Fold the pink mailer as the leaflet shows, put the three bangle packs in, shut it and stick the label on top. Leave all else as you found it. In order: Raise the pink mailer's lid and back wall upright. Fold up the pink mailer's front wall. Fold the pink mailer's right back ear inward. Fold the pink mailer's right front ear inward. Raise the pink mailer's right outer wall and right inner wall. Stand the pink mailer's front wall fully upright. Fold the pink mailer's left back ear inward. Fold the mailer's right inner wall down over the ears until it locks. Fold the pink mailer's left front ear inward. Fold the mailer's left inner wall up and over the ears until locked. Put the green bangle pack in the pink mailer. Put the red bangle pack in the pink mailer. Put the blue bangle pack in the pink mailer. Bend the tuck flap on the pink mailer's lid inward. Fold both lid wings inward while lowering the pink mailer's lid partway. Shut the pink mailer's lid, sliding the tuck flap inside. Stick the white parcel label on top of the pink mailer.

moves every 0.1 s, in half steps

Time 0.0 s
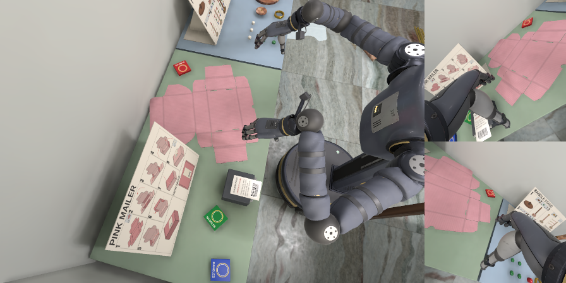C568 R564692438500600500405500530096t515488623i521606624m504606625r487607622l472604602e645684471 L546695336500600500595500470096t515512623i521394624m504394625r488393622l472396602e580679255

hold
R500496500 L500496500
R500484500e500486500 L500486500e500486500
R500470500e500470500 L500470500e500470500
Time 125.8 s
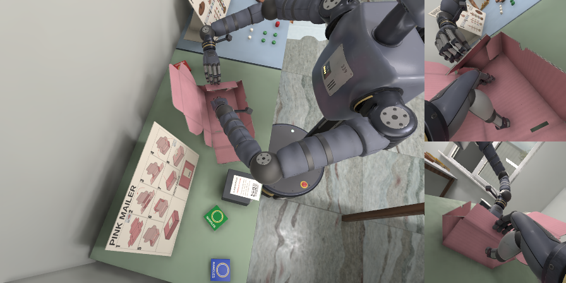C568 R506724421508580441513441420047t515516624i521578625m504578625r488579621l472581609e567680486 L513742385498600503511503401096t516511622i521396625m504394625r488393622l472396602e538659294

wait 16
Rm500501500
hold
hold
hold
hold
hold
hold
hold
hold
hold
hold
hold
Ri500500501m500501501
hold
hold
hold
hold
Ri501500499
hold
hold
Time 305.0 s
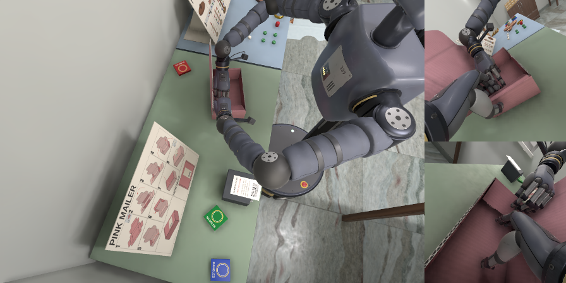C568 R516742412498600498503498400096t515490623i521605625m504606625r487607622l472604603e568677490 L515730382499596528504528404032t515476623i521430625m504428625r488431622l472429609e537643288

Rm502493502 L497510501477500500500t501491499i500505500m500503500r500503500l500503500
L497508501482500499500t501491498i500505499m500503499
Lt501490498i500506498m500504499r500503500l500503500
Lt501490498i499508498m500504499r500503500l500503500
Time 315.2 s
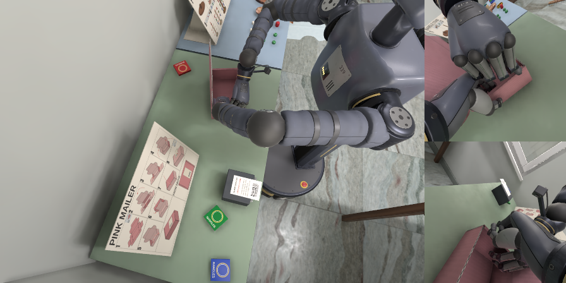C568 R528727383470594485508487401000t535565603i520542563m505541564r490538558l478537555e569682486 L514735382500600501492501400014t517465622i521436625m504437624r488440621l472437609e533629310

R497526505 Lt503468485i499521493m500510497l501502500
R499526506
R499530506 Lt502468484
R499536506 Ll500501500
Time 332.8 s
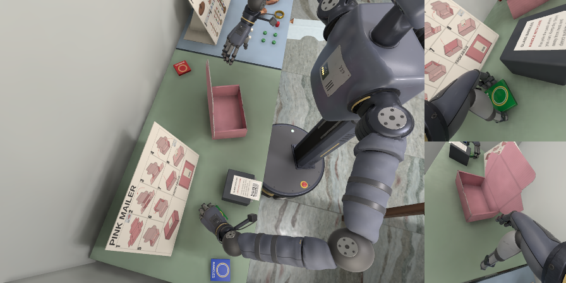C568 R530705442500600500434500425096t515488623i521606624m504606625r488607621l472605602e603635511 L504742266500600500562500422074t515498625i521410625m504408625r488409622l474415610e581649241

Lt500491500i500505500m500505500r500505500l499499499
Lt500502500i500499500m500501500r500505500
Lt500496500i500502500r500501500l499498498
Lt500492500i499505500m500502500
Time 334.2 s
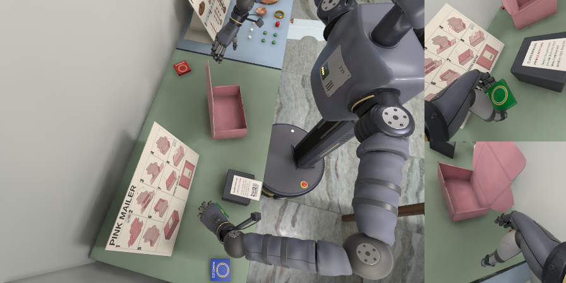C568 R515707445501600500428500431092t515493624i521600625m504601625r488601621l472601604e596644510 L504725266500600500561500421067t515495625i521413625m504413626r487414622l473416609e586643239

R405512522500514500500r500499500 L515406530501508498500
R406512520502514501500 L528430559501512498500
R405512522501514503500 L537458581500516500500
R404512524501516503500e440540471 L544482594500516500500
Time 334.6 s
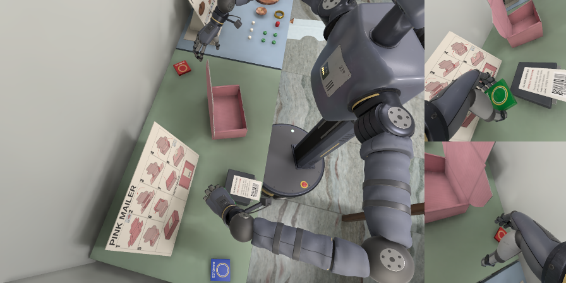C568 R494710450501600500421500439092t515493624i521600625m504601625r488601621l472601604e583656505 L510711280500600500553500415067t515495625i521413625m504413626r487414622l473416609e592637237

R404512524502516501500e438534467 L547496601501516498500
R403512521502514501500e436528463 L547498601501516498500
R404514519502514501500 L546498598502516501500
R406512520501514503500 L546498598502516501500e476488509
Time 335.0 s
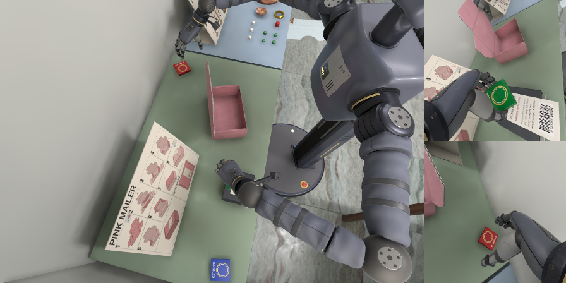C568 R473713454501600500414501448092t515493624i521600625m504601625r488601621l472601604e568663496 L520711303500600500543500410067t515495625i521413625m504413626r487414622l473416609e590636237

R434508516501510503500 L547500601501516498500
R474504508 L543498603501516498500
R496502502502502501500 L535498605500516500500
R502498501 L520498606500516500500e421486541
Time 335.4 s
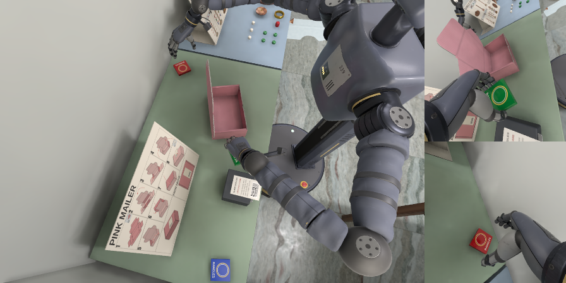C568 R467714455500600500413500451092t515493624i521600625m504601625r488601621l472601604e562665492 L528711323500600500533500406067t515495625i521413625m504413626r487414622l473416609e579634242

L505500608500516500500e409482555
L489500608502514501500e405484569
L481502608503514499500e407492580
L480502607500516500500e414500584
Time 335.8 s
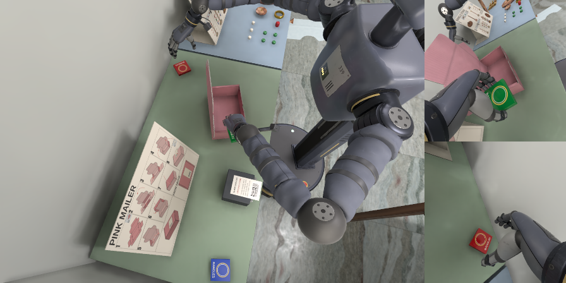C568 R467714455500600500413500451092t515493624i521600625m504601625r488601621l472601604e563665492 L526711350500600500520500402067t515495625i521413625m504413626r487414622l473416609e558631256

L480500607500516500500e423504589
L479500609502516501500e433508588
L480506607502512501500e440512595
L479512604502506501500
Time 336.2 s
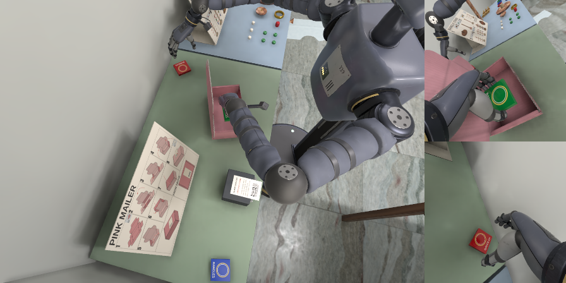C568 R467714455500600500413500451092t515493624i521600625m504601625r488601621l472601604e563665492 L521712373501600500510500400067t515495625i521413625m504413626r487414622l473416609e542632277

L484540584
L489574557
L494596529e484560549
L498606508e494560529
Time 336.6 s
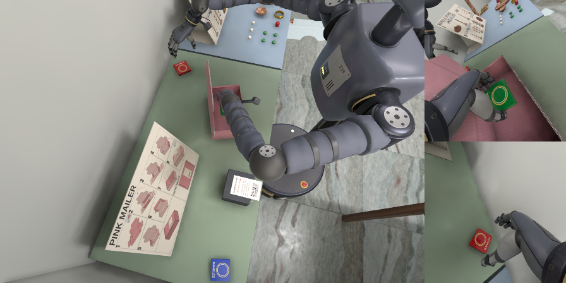C568 R467714455500600500413500451092t515493624i521600625m504601625r488601621l472601604e563665492 L518729385501600500509500400067t515495625i521413625m504413626r487414622l472416609e536642292

L499584497e500550516
L499550497
L499528497
L501524498
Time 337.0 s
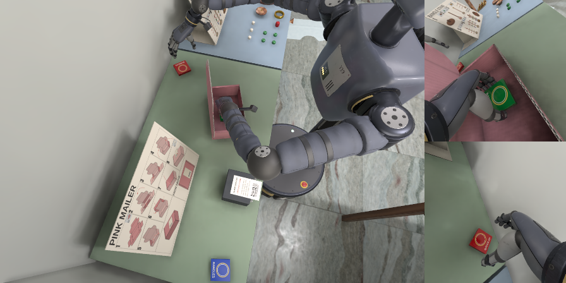C568 R467714455500600500413500451092t515493624i521600625m504601625r488601621l472601604e563665492 L518740385500600500510500400067t515495625i521413625m504413626r487414622l472416609e536650294

L501516498
hold
hold
hold
hold
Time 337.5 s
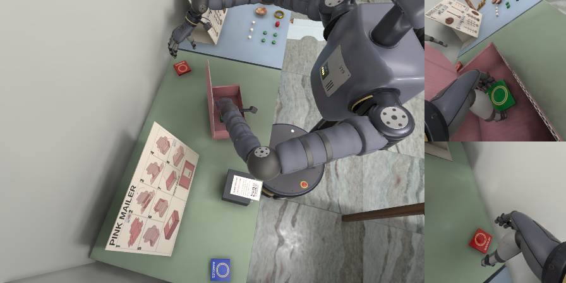C568 R467714455500600500413500451092t515493624i521600625m504601625r488601621l472601604e563665492 L518741385500600500510500400067t515495625i521413625m504413626r487414622l472416609e536652295

R494530494t500502500i500499500m500499500r500496500 L500500500t500493500i500504500m500502499
R487562490t500507502i500496501m500498501l501497502 Lt500498500i500501500m500501500r500501500
R486574492500502500500t500503500i500497500m500496500l500502499 Lt500501500i500499500m500499500r500499500l500499500
R485572493t500503500i500498500m500499500l500497501 L500494500t500502500i500497500m500497500r500497500l500497500
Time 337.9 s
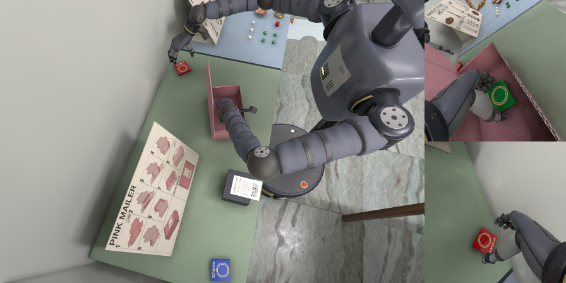C568 R464726454500600500412500452084t515498625i521596626m504598625r488597621l472600605e561669489 L518741385500600500510500400070t515497624i521412625m504412625r487413622l472416609e536652295

R486572496t500506501i500497501m500499500 L500468500t500503500i500496500m500496500r500496500l500496500
R488568500t499500500i500499500m500499500 L500442500t500505500i500494500m500493500r500493500l500493499
R493556500t500498499i500501499l500502499 L501430498i500494500m500494500r500493500l500490497e498452487
R497540501t500499499i500499499m500496500r500495500l500495502 L501428498e499450490
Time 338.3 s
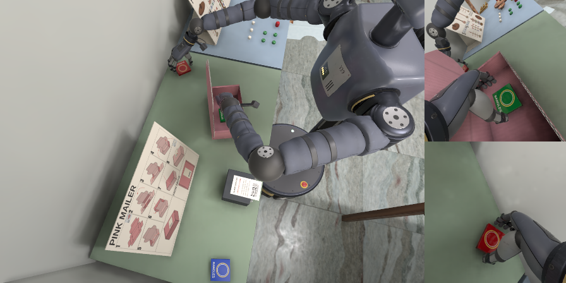C568 R462740453500600500412500452082t515499625i521595625m504597625r488597621l473594607e558676483 L518729384500600500510500400082t515502624i521405625m504405625r487405622l472406607e536645292

R500520500t500509499i500491500m500488500r500487500l500494502 L501428498m500498500e502454485
R502506501t500511500i500488500m500488500 L503430495r500499500e505458484
Rt500501500i500498500m499500500r500496500 L509436482500494500500e509448477
Rt500505501i500499500m500502500l500499500 L513440471500484500500e515442467
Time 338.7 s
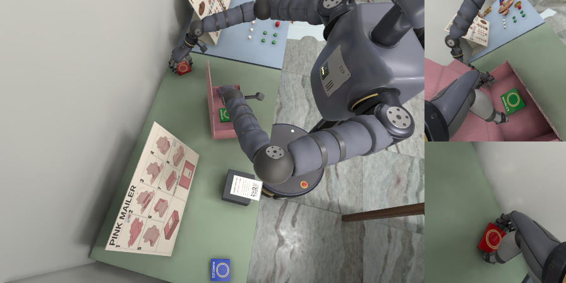C568 R462742454500600500412500452070t515503624i521588625m504588625r488587621l473588609e558677482 L519716383500600500511500401083t515503624i521404625m504404625r487404622l472403606e537634288

Rt500511501i500498501m500501500r500499500 L520454456498474499500
Rt500510500i500496500 L524468445498468499500
Ri500494500m500498500l500499500 L527478439501466498500
L529486436501466498500
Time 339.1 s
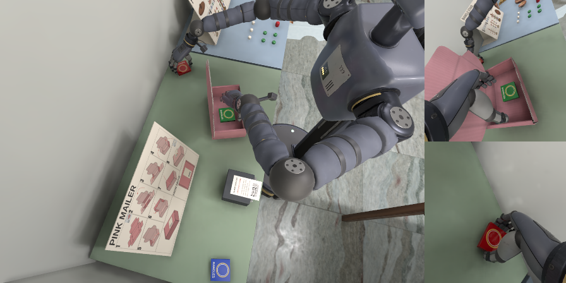C568 R462742454500600500412500452068t515506625i521588625m504589625r488588621l473586609e558677482 L525707370500600500536500407083t515503624i521404625m504404625r487404622l472403606e543625277

Rt500509500i500493500m500497500l500499500 L529488436500464500500
Rl500499500 L528488438500464500500
Rt500510500r500497500 L528488438498466499500
L528488438498466499500
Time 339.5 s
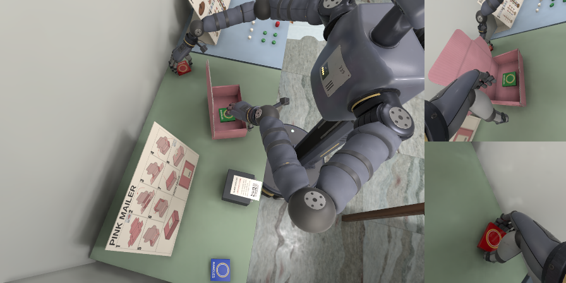C568 R462742453500600500412500452068t515506625i521588625m504588626r488587621l473585609e558677482 L531704356500600500560500420083t515503624i521404625m504404625r487404622l472403606e553629262

L529488436500466500500
L527490437500466500500e553510450
L511494439498464499500e546502458
L496498444498468499500
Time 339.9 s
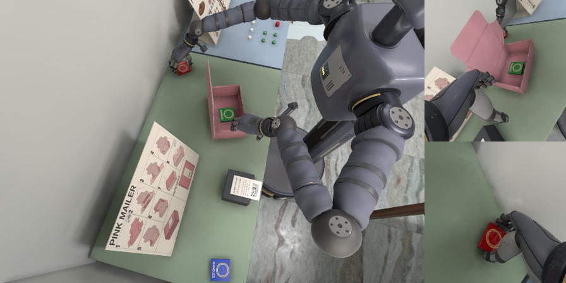C568 R462742453500600500412500452068t515506625i521588625m504588626r488587621l473585609e558677482 L536703343499600500577501436083t515503624i521404625m504404625r487404622l472403606e565631250

L493500465498480499500
L497500489
L499500502500500500500
hold
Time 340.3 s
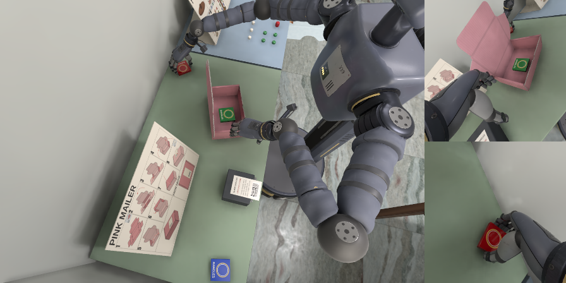C568 R462742454500600500412500452068t515506625i521588625m504588626r488587621l473585609e558677482 L535703339500600500582500443083t515503624i521404625m504404625r487404622l472403606e568632248

R502492501 L500500493500500500500t500504500i500496500m500496500r500496500l500496498
R508454498 L491504457500494500500
R516412496500502500500 L481508419500488500500
R524392496e522452544 L480510401500486500500
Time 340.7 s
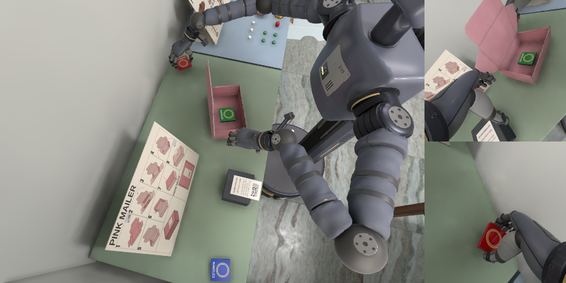C568 R465729453500600500412500453068t515506625i521588625m504588626r488587621l473585609e560673486 L532704327500600500586500448091t515507624i521400625m504400625r487400622l472399604e578633242

R532396494500504500500 L481510400500486500500
R551414493500508500500 L478510400500484500500
R572434490498512499500 L477510402500484500500
R591462485498512499500 L479510403500486500500
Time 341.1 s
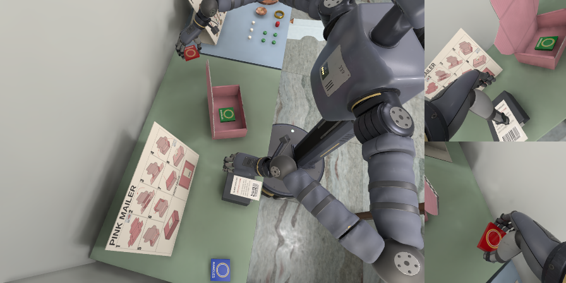C568 R477712451499600500409500459068t515506625i521588625m504588626r488587621l473585609e569664496 L528706305500600501591500459091t515507624i521400625m504400625r487400622l472399604e598636235

R602484482500510500500 L479510403500486500500
R607496481501510498500 L477510402498484499500
R606498480499512497500 L476510401498484499500
R604500479498512499500 L476510401499486502500
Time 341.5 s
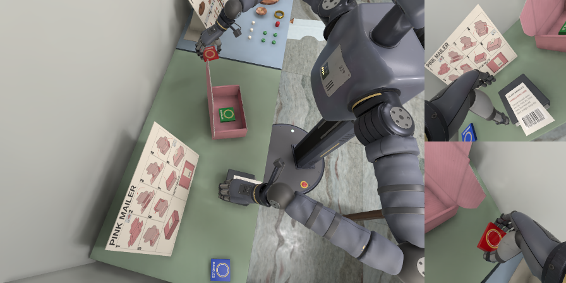C568 R498711448500600501406500466068t515506625i521588625m504588626r488587621l473585609e584656506 L524708286501600501595500468091t515507624i521400625m504400625r487400622l472399604e610639234

R603500473498512499500 L478510400499486502500
R588500451498512499500 L480510401500484500500
R567500428499512497500 L477510402500484500500
R535502407499512497500e451556477 L475512403498486499500
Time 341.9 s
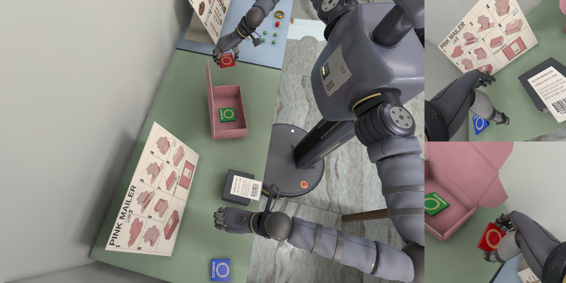C568 R519710436500600500403500476068t515506625i521588625m504588626r487587621l473585609e590652508 L519711262500600501598500480091t515507624i521400625m504400625r487400622l472399604e615640234

R509504396500512500500 L476512401498486499500
R497502393500510500500t499510500i499494500 L477512402500484500500
R497502393501510498500 L477510402499484502500
R498500391501512498500 L477508402499486502500
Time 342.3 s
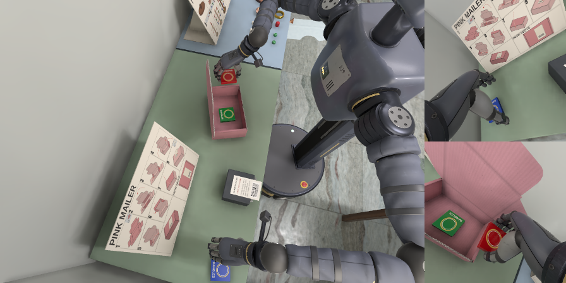C568 R519711412500600500401500485067t515506625i521588625m504588626r487587621l473585609e572672495 L514713240500600500600500492091t515507624i521400625m504400625r487400622l472399604e614640234

R498502391500512500500e411570397 L480510409500486500500
R497504393500508500500e422554394 L488506443
R497510397500504500500e438546394 L495502481
R497536412500502500500e464542413
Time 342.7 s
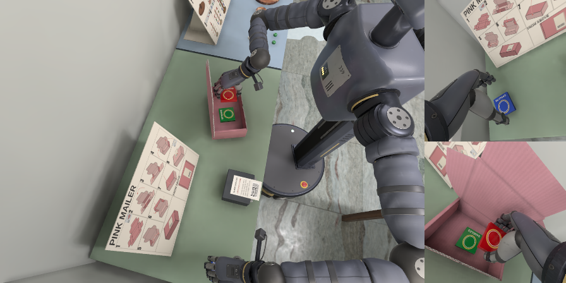C568 R518713389500600500400500490067t515506625i521588625m504588626r487587621l473585609e555685471 L512714229500600501600500496091t515507624i521400625m504400625r487400622l472399604e610640234

R499566432e491538438
R501590463e516534474
R501598491
R501572503
